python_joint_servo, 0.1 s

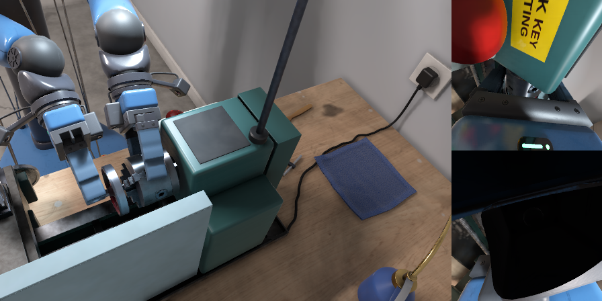R joints -23 24 74 -32 -39 -53, 744 -9 199, 91 3 -41, 41 0 91, 22. L joints -12 23 81 -3 -49 -81, 744 77 199, 82 -14 -56, 57 0 82, 81. Torso joints 818. Camera 1053 -46 682, -48 41 -78, 50 85 14
right.servo_j([-0.408, 0.425, 1.287, -0.565, -0.674, -0.931])
right.gripper.move(0.022)
left.servo_j([-0.217, 0.408, 1.418, -0.047, -0.852, -1.416])
left.gripper.move(0.081)
torso.move(0.818)

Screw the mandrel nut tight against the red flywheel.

right.servo_j([-0.427, 0.392, 1.219, -0.936, -0.496, -0.585])
left.servo_j([-0.217, 0.407, 1.419, -0.047, -0.852, -1.415])
left.gripper.move(0.072)
